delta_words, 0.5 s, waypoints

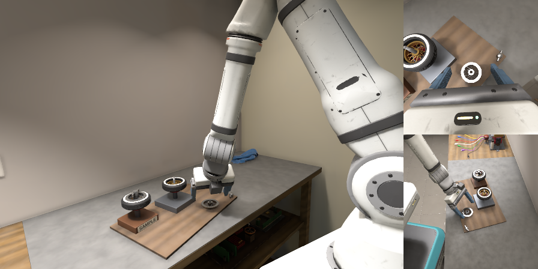R 13 313 654, -11 81 58, 98 0 19, 94. Camera 362, -1 18 98, 100 4 0

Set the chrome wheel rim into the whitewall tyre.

R down 9 tipaway 0
